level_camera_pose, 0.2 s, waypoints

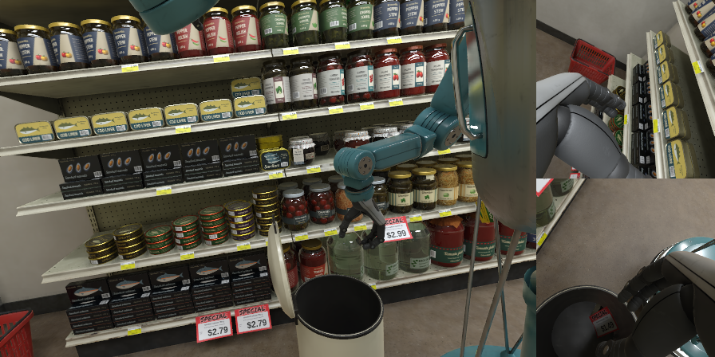R 190 336 621, -43 87 24, 89 46 -5, 50, tips 15 14 125, 21 79 126, 4 79 126. L -73 -240 609, -12 32 94, 87 -42 26, 96, tips 15 12 123, 21 -106 124, 4 -106 125. Camera 872, -3 23 97, 99 12 0
R548584405457587524589546495050t500500500i500500500m500500500 L482440402488532594587458526096t500500500i500500500m500500500

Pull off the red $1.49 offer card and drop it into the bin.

done
